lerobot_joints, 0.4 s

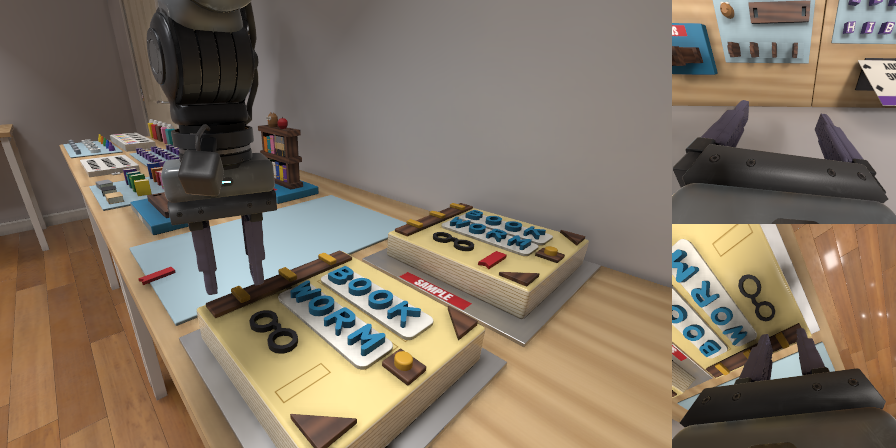R joints 51 99 -111 121 -33 -21 16, 150 -480 97, 0 0 -100, -99 13 0, 36. L joints -48 129 19 110 -49 12 138, 430 405 267, 0 0 -100, 0 100 0, 94. Torso joints 772. Base. Camera 89 -811 287, 45 80 -39, 87 -50 -1
{"right_j1.pos": 51.0, "right_j2.pos": 99.4, "right_j3.pos": -111.0, "right_j4.pos": 121.2, "right_j5.pos": -32.7, "right_j6.pos": -21.1, "right_j7.pos": 16.5, "right_grip.pos": 39, "left_j1.pos": -48.1, "left_j2.pos": 128.7, "left_j3.pos": 18.9, "left_j4.pos": 110.4, "left_j5.pos": -48.6, "left_j6.pos": 11.9, "left_j7.pos": 137.6, "left_grip.pos": 100, "t1.pos": 771.5, "forward.pos": 0.0, "left.pos": 0.0, "turn_left.pos": 0.0}

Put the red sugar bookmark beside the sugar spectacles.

{"right_j1.pos": 45.3, "right_j2.pos": 89.7, "right_j3.pos": -116.8, "right_j4.pos": 131.2, "right_j5.pos": -24.0, "right_j6.pos": -38.9, "right_j7.pos": 56.5, "right_grip.pos": 31, "left_j1.pos": -48.1, "left_j2.pos": 128.7, "left_j3.pos": 18.9, "left_j4.pos": 110.4, "left_j5.pos": -48.6, "left_j6.pos": 11.9, "left_j7.pos": 137.5, "left_grip.pos": 100, "t1.pos": 771.5, "forward.pos": 0.0, "left.pos": 0.0, "turn_left.pos": 0.0}
